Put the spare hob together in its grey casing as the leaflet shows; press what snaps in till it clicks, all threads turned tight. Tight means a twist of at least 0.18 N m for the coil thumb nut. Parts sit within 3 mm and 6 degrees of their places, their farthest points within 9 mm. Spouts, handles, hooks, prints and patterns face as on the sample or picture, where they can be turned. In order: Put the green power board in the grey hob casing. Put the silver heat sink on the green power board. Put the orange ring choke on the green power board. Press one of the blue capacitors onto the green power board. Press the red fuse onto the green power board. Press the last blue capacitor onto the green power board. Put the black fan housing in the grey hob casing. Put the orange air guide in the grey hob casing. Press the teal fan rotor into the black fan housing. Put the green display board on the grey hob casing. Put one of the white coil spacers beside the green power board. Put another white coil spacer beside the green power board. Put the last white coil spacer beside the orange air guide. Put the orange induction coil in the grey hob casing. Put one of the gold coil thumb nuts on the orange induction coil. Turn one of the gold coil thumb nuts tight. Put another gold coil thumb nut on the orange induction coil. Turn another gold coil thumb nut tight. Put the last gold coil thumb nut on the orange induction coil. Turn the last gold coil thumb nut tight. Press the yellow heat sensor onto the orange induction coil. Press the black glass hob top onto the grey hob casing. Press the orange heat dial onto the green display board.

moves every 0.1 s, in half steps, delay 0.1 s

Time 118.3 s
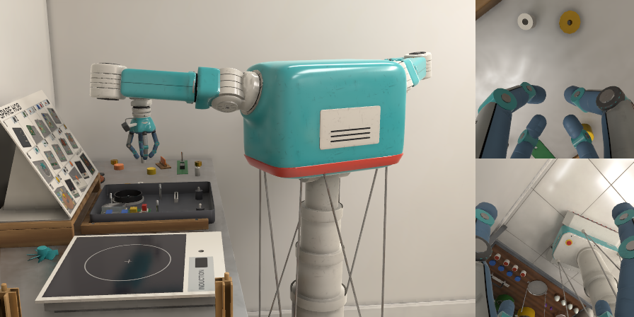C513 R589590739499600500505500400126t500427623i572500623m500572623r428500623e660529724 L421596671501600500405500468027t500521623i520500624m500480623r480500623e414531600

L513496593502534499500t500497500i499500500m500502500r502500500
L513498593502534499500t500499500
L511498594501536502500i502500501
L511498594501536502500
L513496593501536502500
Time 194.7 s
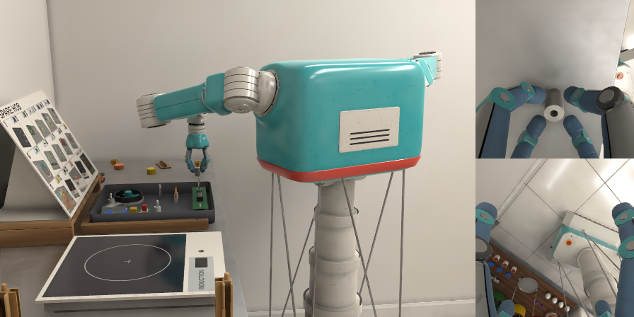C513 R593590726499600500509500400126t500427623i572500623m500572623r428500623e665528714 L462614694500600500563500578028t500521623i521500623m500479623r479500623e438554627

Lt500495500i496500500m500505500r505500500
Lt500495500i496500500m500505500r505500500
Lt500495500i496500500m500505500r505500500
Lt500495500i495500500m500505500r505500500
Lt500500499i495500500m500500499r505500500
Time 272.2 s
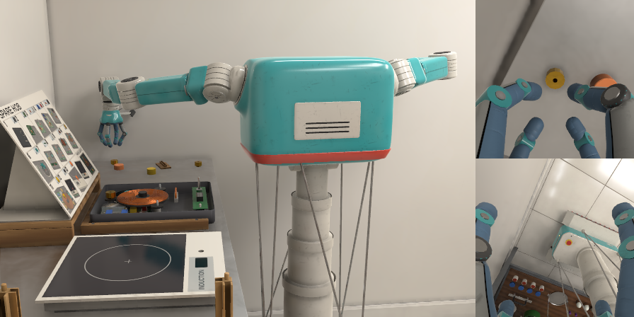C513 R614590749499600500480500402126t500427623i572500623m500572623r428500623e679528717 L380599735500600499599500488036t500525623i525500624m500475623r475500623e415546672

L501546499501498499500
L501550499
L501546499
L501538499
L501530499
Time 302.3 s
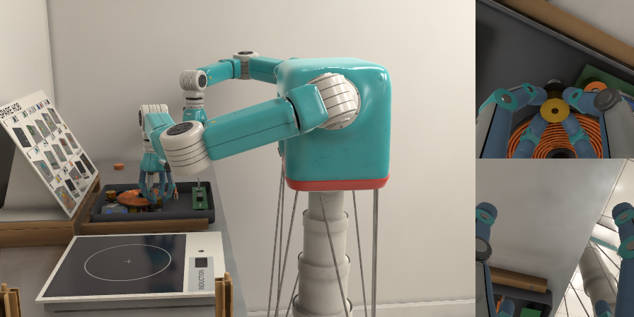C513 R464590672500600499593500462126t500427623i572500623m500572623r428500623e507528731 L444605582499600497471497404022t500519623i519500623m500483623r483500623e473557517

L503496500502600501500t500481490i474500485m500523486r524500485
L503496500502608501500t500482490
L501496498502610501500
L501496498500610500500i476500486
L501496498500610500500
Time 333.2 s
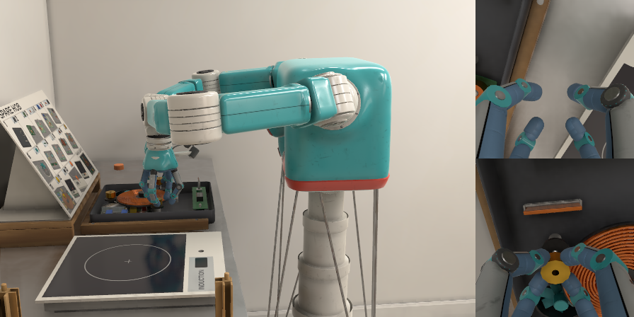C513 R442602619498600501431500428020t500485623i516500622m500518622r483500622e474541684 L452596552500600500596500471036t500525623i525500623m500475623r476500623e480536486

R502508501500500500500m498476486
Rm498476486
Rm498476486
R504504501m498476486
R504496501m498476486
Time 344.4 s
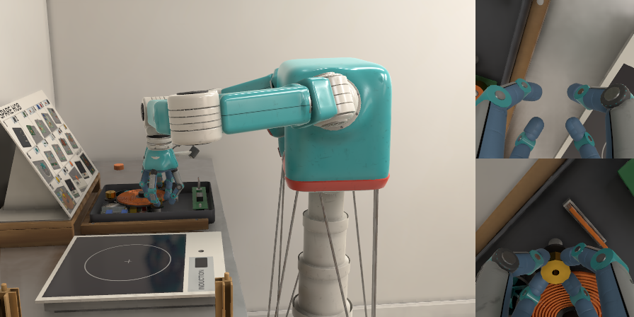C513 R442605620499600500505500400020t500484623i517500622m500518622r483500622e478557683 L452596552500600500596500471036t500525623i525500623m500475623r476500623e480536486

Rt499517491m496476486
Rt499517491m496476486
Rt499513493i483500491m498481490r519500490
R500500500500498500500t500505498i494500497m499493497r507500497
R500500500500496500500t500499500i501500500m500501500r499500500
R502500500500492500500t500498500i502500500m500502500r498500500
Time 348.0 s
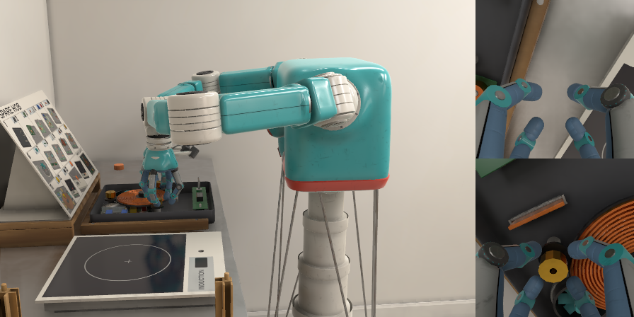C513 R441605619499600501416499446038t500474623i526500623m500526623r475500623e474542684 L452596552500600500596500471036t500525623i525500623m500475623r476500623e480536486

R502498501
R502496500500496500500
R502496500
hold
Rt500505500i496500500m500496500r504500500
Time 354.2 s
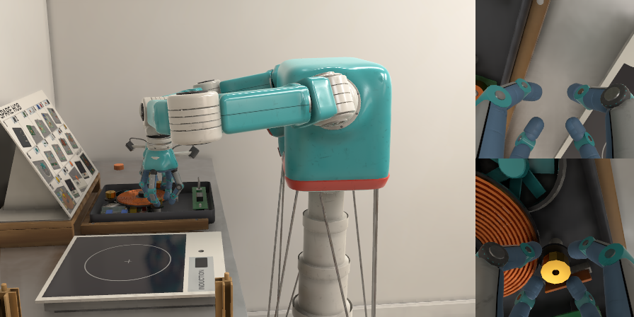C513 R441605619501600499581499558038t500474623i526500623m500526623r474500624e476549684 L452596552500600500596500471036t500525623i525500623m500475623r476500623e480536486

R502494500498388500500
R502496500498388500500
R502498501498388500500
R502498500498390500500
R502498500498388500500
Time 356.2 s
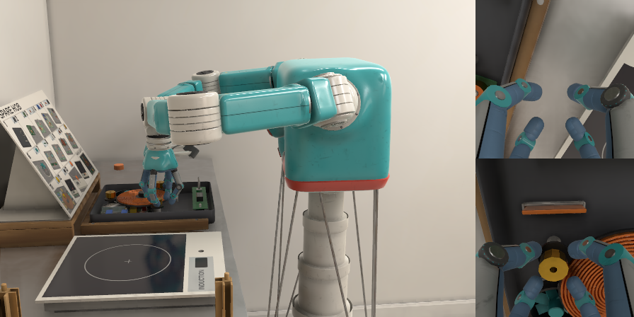C513 R441605619499600500435499424038t500474623i526500623m500526623r474500624e474542684 L452596552500600500596500471036t500525623i525500623m500475623r476500623e480536486

R502496500500506500500t500505500i495500500m500496500r506500500
R502498500500506500500t500505500i494500500m500495500r505500500
R502498500500508500500t500505500i494500500m500495500r505500500
R502498500500516500500t500500499i494500500m500495500r505500500
R502496500500524500500t500499499i499500499m500495500r501500500
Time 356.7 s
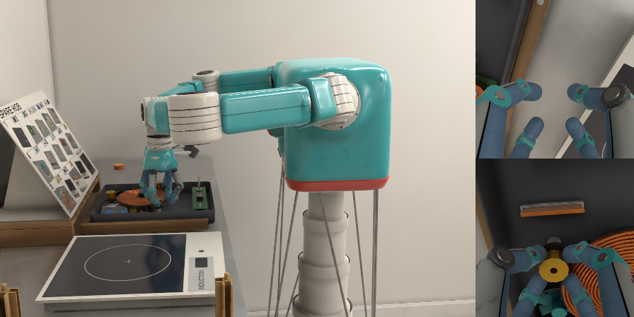C513 R441605619499600500431499427026t500480624i519500624m500520623r481500623e474542684 L452596552500600500596500471036t500525623i525500623m500475623r476500623e480536486

R500498500502540500500m500495500
R502498500502560500500t500505499i492500497m500495498r507500497
R502498500500582500500t500512495i482500492m500487493r517500492
R502498500500598502500t500518491i474500486m500478486r526500485
R502496500502606501500t500518490i473500484m500477485r528500483
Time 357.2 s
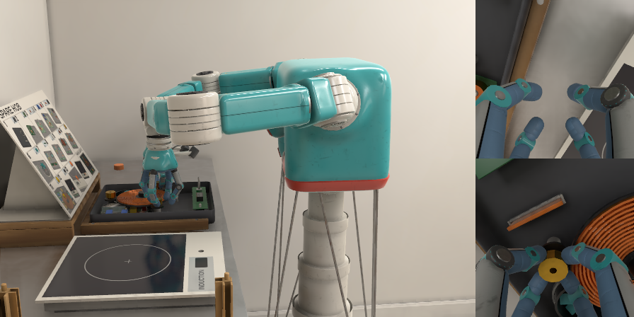C513 R441605619500600500406500466022t500481623i517500623m500516623r482500624e474542684 L452596552500600500596500471036t500525623i525500623m500475623r476500623e480536486

R502496500502610500500
R502496500500610500500e502514500
R502496500500610502500t500517491i475500485
R501496498500610502500
R501496498500610500500
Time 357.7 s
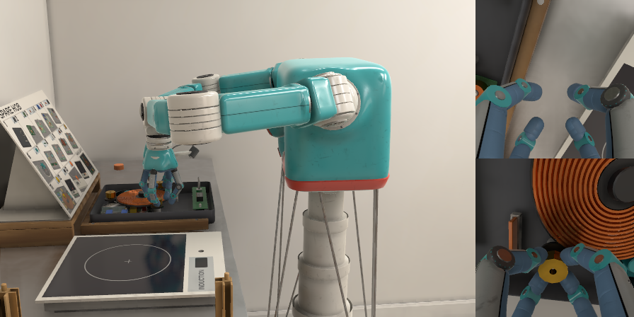C513 R441605620500600501420499560020t500482622i516500623m500515622r483500623e475545684 L452596552500600500596500471036t500525623i525500623m500475623r476500623e480536486

R501496498500610500500
R501496498502610500500
R501496496502610500500
R501496496500610502500
R501496496500610502500
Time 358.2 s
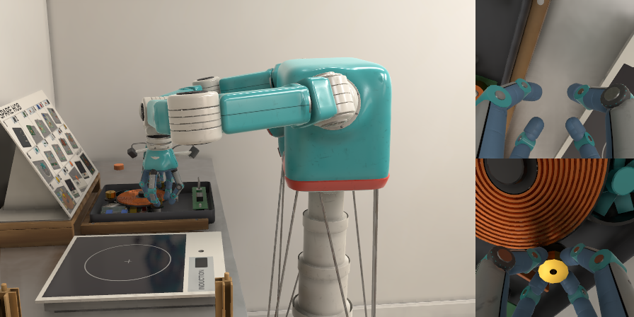C513 R442605620502600501509499600020t500482622i516500623m500516622r483500623e475547684 L452596552500600500596500471036t500525623i525500623m500475623r476500623e480536486

R499496496500610500500
R499496496502610500500m499476485r527499483
R499496496502610501500e503516497
R500496498500610502500
R498496499500610502500
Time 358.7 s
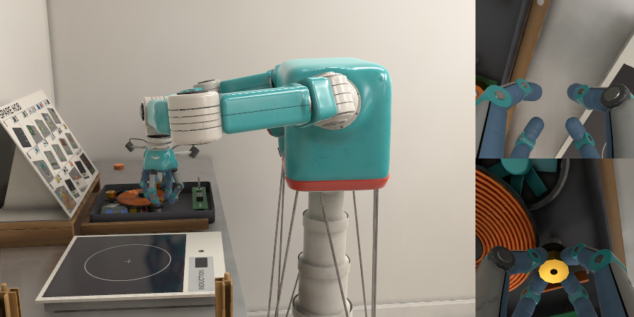C513 R442605620501600500589499545020t500482622i517500623m500516623r483500623e476550684 L452596552500600500596500471036t500525623i525500623m500475623r476500623e480536486

R498496499502610500500
R498496499502610500500
R498496499500610502500
R498496500500608502500
R498496500502610500500
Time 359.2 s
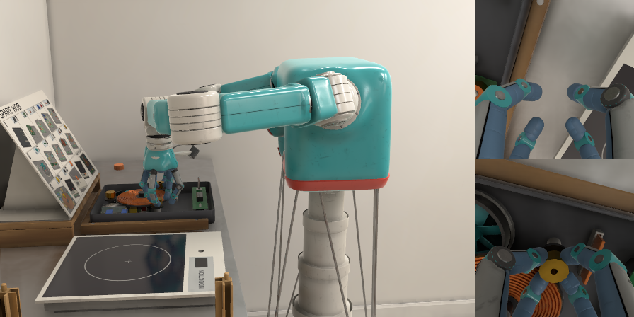C513 R442605619500600499586499448020t500482622i517500623m500516622r483500623e477553684 L452596552500600500596500471036t500525623i525500623m500475623r476500623e480536486

R498496500502610500500
R498496500502610501500
R500498502502602501500
R500498502500566500500
R500496502500526500500
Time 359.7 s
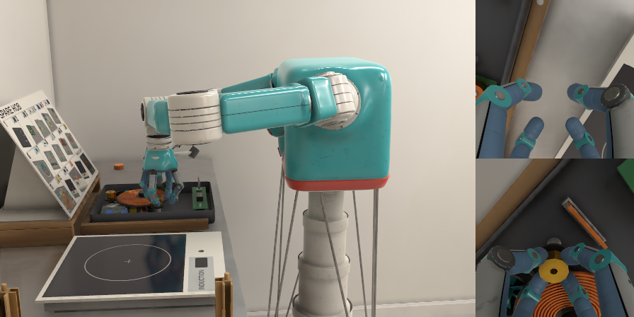C513 R442605619499600500504500400020t500482622i517500623m500516622r483500623e477557683 L452596552500600500596500471036t500525623i525500623m500475623r476500623e480536486

hold
Ri474499485m499476485r527499483
Rt500512494i480499489m499481489r521499488
R500496502500496500500t500504498i493500497m500493497r508500497
R500498502500494500500t500499500i501500500m500501500r499500500
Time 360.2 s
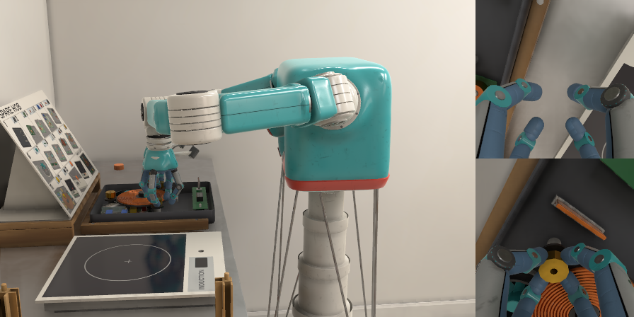C513 R442605619499600500493499400021t500482622i517500623m500516623r483500623e478558683 L452596552500600500596500471036t500525623i525500623m500475623r476500623e480536486

R500498502500492500500t500498500i502500500m500502500r498500500
R500498502500486500500t500497500i502500500m500503500r497500500
R500498502500468500500t500496500i503500500m500503500r496500500
R502496500500448500500t500495500i507500499m500508500r493500500
R502496500498422500500t500497500i507500499m500506500
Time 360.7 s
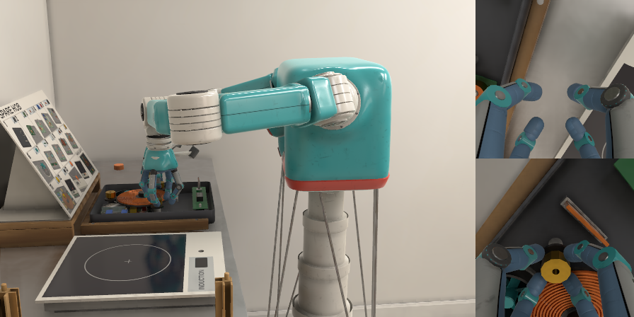C513 R441605619500600500512500401030t500477623i521500624m500520623r479500623e477557683 L452596552500600500596500471036t500525623i525500623m500475623r476500623e480536486

R502496500498402500500i504500500
R502496500498390500500i501500500
R502498500498388500500
R502498500498388500500
R502496500498390500500
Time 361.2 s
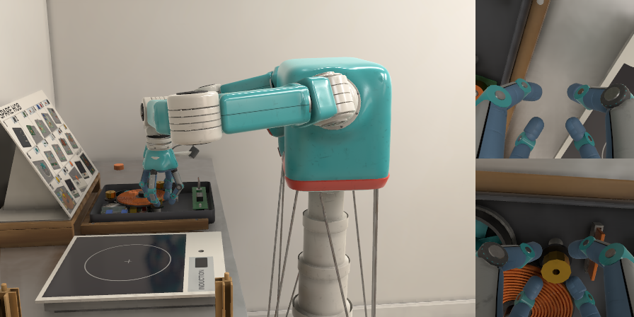C513 R441605619500600499587499451037t500475623i526500623m500525623r474500623e476553684 L452596552500600500596500471036t500525623i525500623m500475623r476500623e480536486

R502496500500390500500
R502496500500388500500
R502498500498388500500
R500498500498388500500
R502496500498388500500e497496497
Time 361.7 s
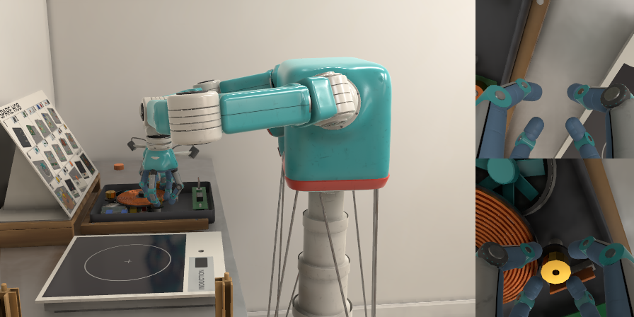C513 R442606619501600500587499549037t500475623i526500623m500525623r474500623e476549684 L452596552500600500596500471036t500525623i525500623m500475623r476500623e480536486

R502496500498388500500
R502498500498390500500
R500496502498390500500
R502496501500388500500
R502496500500388500500
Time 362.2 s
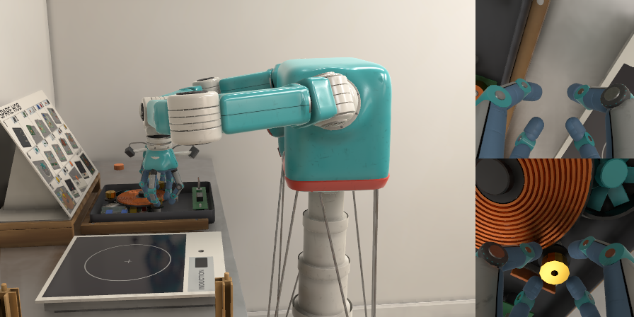C513 R441605619501600500503500600037t500475623i526500623m500525623r474500623e475547684 L452596552500600500596500471036t500525623i525500623m500475623r476500623e480536486

R502498500498388500500
R502498500498388500500
R502496500500388500500
R502496500500388500500
R502496500498388500500
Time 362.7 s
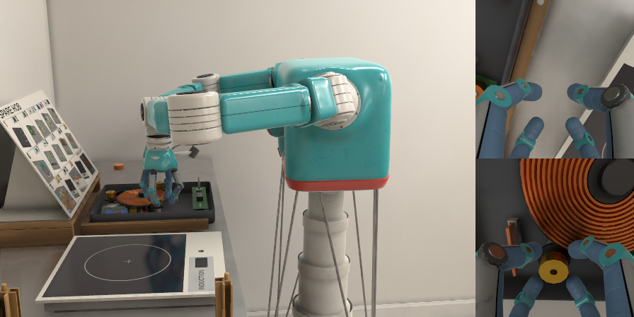C513 R441605619500600501415499553037t500475623i526500623m500525623r474500623e475544683 L452596552500600500596500471036t500525623i525500623m500475623r476500623e480536486

R502498500498390499500
R502498500500390500500
R502498500500388500500
R500496500498388500500
R500496500498396500500
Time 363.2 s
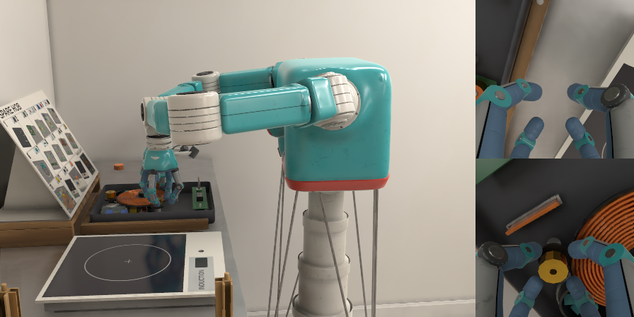C513 R442605619499600501411500455037t500475623i526500623m500525623r474500623e474542684 L452596552500600500596500471036t500525623i525500623m500475623r476500623e480536486

R502496501500434500500
R502498501500476500500
R502498500
R502498500500500500500
Rt500503501i496500500m500496500r505500500
R502496500500502500500t500504501i495500500m500495500r506500500
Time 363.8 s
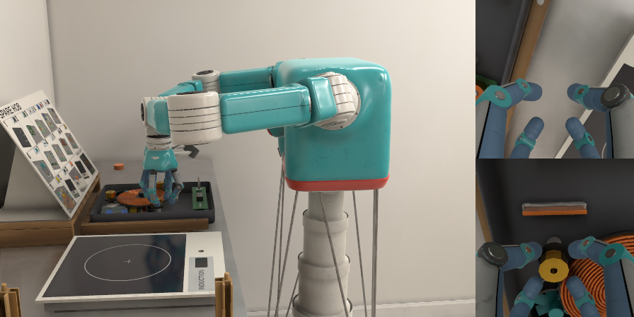C513 R441605619499600500435499424037t500475623i526500623m500525623r474500623e474542684 L452596552500600500596500471036t500525623i525500623m500475623r476500623e480536486

R502496500500504500500t500504500i495500500m500495500r506500500
R502496500500508500500t500506500i495500500m500495500r506500500
R502498500500510500500t500506500i495500500m500495500r506500500
R502498500500514500500t500501500i495500500m500495500r506500500
R502498500500522500500i495500500m500495500r501500499
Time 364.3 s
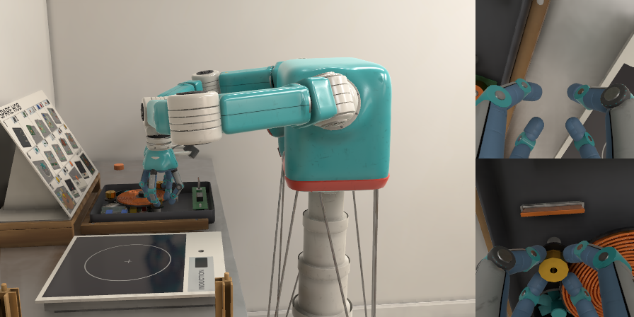C513 R441605619499600500432500427025t500480624i520500623m500519623r481500624e474542684 L452596552500600500596500471036t500525623i525500623m500475623r476500623e480536486

R502498500500540500500t500503498i498500499m500499499r504500498
R502498500502560500500t500511496i489500495m500490495r513500494
R502498500502582500500t500517492i480500488m500481489r522500488
R502498500500600502500t500515493i481500490m500482490r521500489
R502496500500608502500
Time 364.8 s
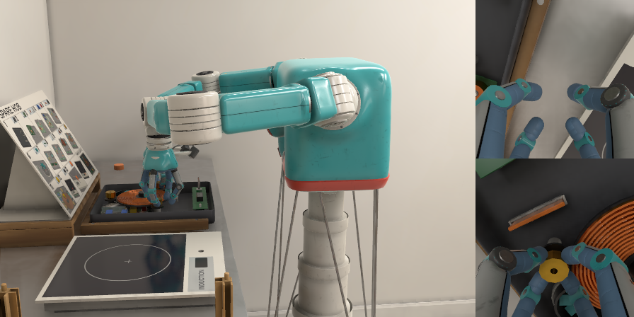C513 R441605619500600501407500464021t500482623i517500623m500516623r483500623e474542683 L452596552500600500596500471036t500525623i525500623m500475623r476500623e480536486

R502496500500610500500
R501496498502610500500e501514496
R501496498502610500500
R501496498500610502500t500516492i479500489m500480489r523500487
R501496498500608502500t500518491i477500487m500477487r525500485
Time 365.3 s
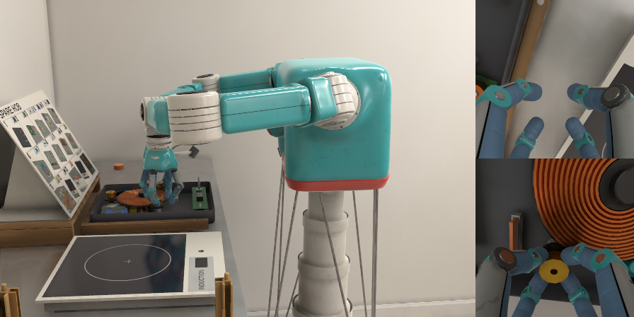C513 R442606620501600501420500560021t500482623i517500623m500516623r483500623e475545683 L452596552500600500596500471036t500525623i525500623m500475623r476500623e480536486

R500496498500608500500t500519490i475500485m500475485r527500483
R500496498502610500500
R500496498502612501500i476500485
R500496498502610501500
R500496498500610502500
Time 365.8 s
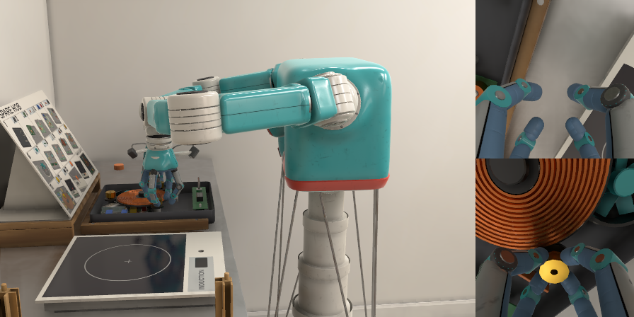C513 R442606620501600501508499600020t500483623i517500623m500516623r483500623e475547683 L452596552500600500596500471036t500525623i525500623m500475623r476500623e480536486

R500496498500610502500
R500496498500610500500
R500496498502610500500
R500496498502610501500e504518499
R500496498502610501500
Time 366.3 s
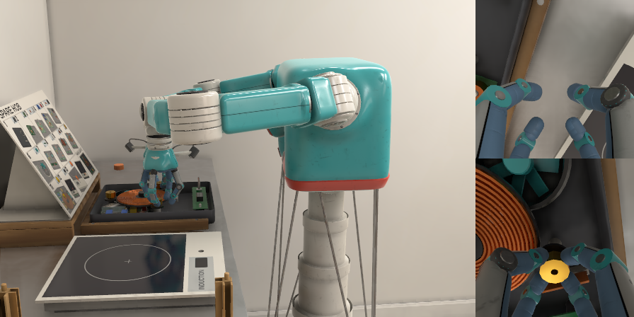C513 R442606620501600499589499546020t500483623i517500623m500517623r483500623e476549684 L452596552500600500596500471036t500525623i525500623m500475623r476500623e480536486

R500496500500608500500
R500498500500608500500
R500498500502610500500
R500496500502610500500
R500498500502608500500
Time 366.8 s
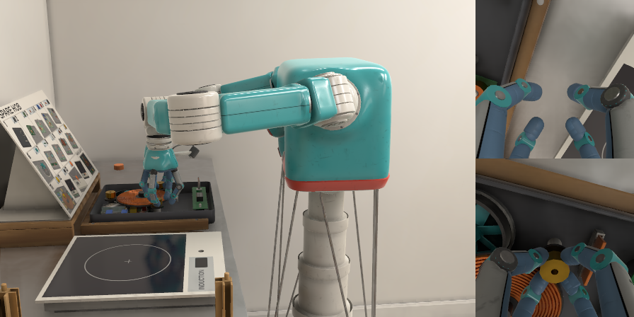C513 R442606619500600499586499449020t500483623i517500623m500516623r483500623e477554684 L452596552500600500596500471036t500525623i525500623m500475623r476500623e480536486

R500498500502610501500t500516491i477500487m499477486r525500486
R500498500502610501500t500518490i475500485m499475484r527500484
R500498500502602500500m499475484
R500498500500566500500m499475484
R500498500500526500500m499475484r526500484
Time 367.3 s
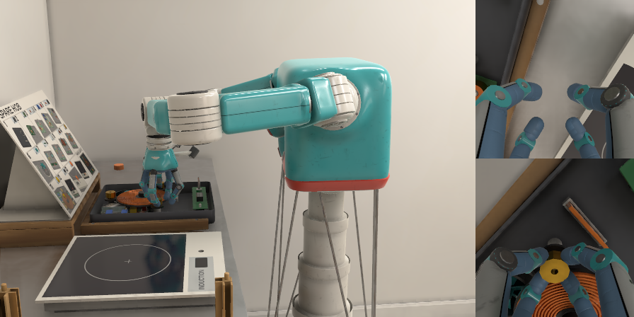C513 R442606619499600500505500400020t500483623i517500623m500516623r484500623e477557683 L452596552500600500596500471036t500525623i525500623m500475623r476500623e480536486

hold
hold
R500496500500496500500t500514493i480500489m499481489r521500489
R500496500500494500500t500505498i493500497m500493497r507500497
R500498500500492500500t500499500i501500500m500501500r499500500
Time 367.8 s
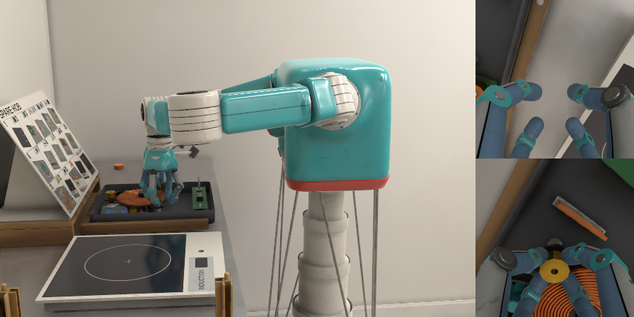C513 R441606619499600500494500400020t500483623i517500623m500516623r484500623e477558683 L452596552500600500596500471036t500525623i525500623m500475623r476500623e480536486

R500498502498484500500t500498500i502500500m500502500r498500500
R502498501498468500500t500497500i502500500m500503500r497500500
R502498500500450500500t500496500i503500500m500504500r496500500
R502496500500422500500t500494500i506500500m500507500r493500500
R502496500498400500500
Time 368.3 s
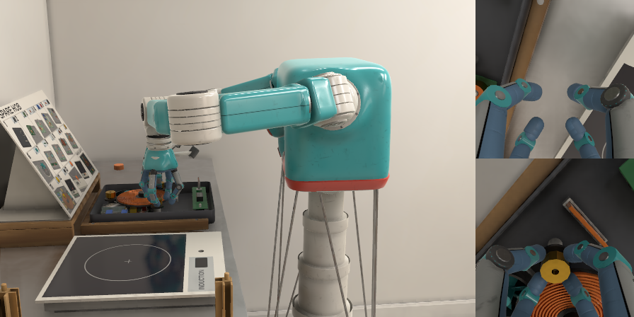C513 R441606619499600499518499402028t500478624i521500623m500520623r480500624e477557683 L452596552500600500596500471036t500525623i525500623m500475623r476500623e480536486

R502496500498392500500i503500500m500504500
R502498501500390500500
R500498500500390500500
R502496500498388500500
R502496500498388500500
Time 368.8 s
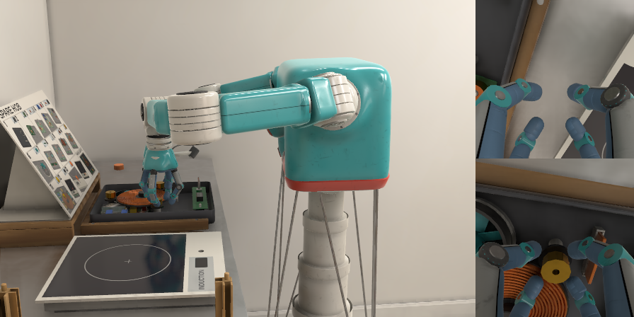C513 R441606619500600499591500459038t500474624i525500623m500526623r475500624e476552684 L452596552500600500596500471036t500525623i525500623m500475623r476500623e480536486

R502496500498390500500
R502498500500388500500
R502498500500388500500
R502496500498390500500
R500496500498388500500
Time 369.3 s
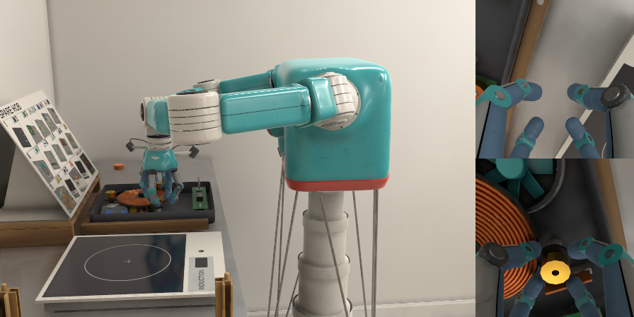C513 R442606619501600500582499557038t500474624i525500623m500526623r474500624e475549684 L452596552500600500596500471036t500525623i525500623m500475623r476500623e480536486

R500498502500388500500
R502496500500390498500
R502496500498388499500
R502498500498390500500
R502498501498388500500
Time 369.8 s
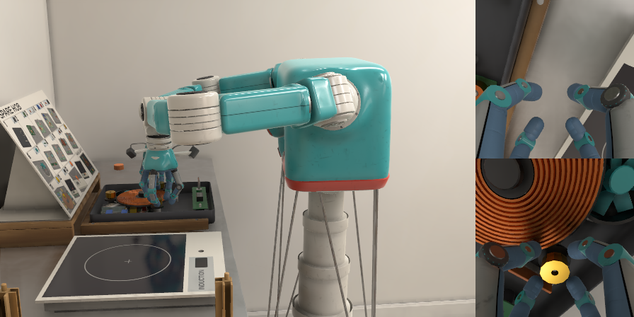C513 R441606619501600501493499600038t500474624i525500623m500526623r474500624e475546683 L452596552500600500596500471036t500525623i525500623m500475623r476500623e480536486

R502496500498390500500
R502496500498390500500
R502496500498388500500
R502498500500388500500
R502498500500388500500
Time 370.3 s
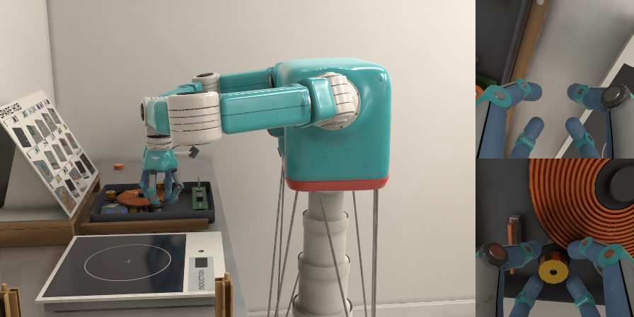C513 R441606619500600501411500546038t500474624i525500623m500526623r474500624e474544684 L452596552500600500596500471036t500525623i525500623m500475623r476500623e480536486

R502498500498390500500
R500496500498388500500
R502496500500388500500
R502496500500396500500
R502498500500436500500
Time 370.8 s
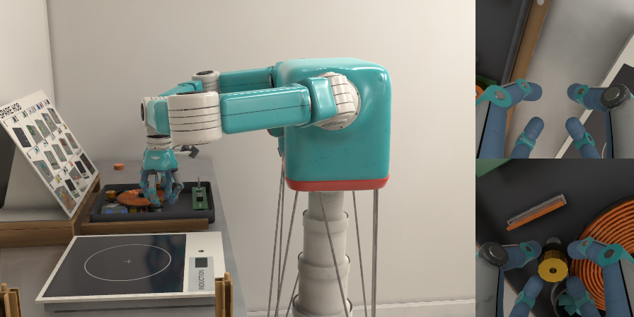C513 R441606619499600500415499447038t500474624i525500623m500526623r474500624e474542684 L452596552500600500596500471036t500525623i525500623m500475623r476500623e480536486

R502498501500476500500
hold
hold
R500496500500504500500t500505500i495500500m500496500r505500500
R500496500500506500500t500506500i494500500m500495500r506500500
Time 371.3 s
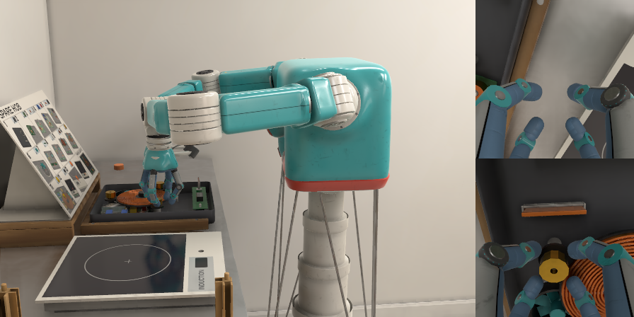C513 R442606619499600500434500425038t500474624i525500623m500526623r474500624e474541684 L452596552500600500596500471036t500525623i525500623m500475623r476500623e480536486

R502496500500506500500t500506500i494500500r506500500
R502498500500508500500t500506499i494500499m500495500r506500499
R502498500500516500500t500501499i494500499m500495500r506500499
R502498500500524500500i499500499m500495500r506500499
R502496500500540500500m500495500r501500500
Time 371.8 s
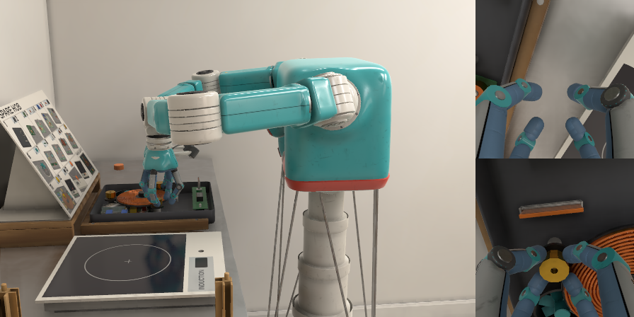C513 R441606619499600500428500431026t500480624i519500624m500519623r482500623e474542684 L452596552500600500596500471036t500525623i525500623m500475623r476500623e480536486

R502496500500560500500m500495500
R502498500500580500500t500504499i494500498m500495498r507500497
R502498500502594501500t500511495i484500493m500486492r518500491e502514500
R502498500502602500500t500517492i477500488m500478486r526500485
R502498500500604500500t500512494i483500491m500483490r520500489
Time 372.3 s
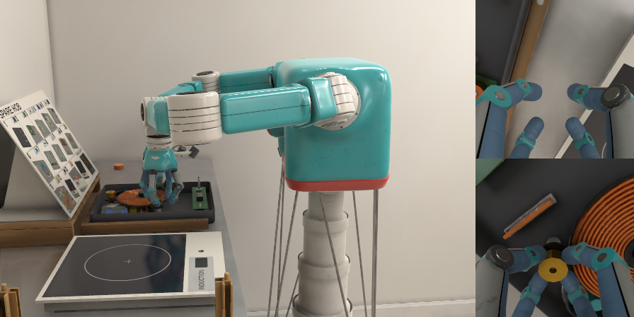C513 R441606619499600501401500484022t500481623i518500623m500516623r483500623e474543684 L452596552500600500596500471036t500525623i525500623m500475623r476500623e480536486

R504496499500606500500i484500492r520500489
R504496499502606501500t500513493i481500490m500481489r523500487
R501496498502604500500t500515492i479500488m500479487r525500485
R501496498500604500500t500516491i477500486m500476485r527500483
R501496498500604502500i477500487
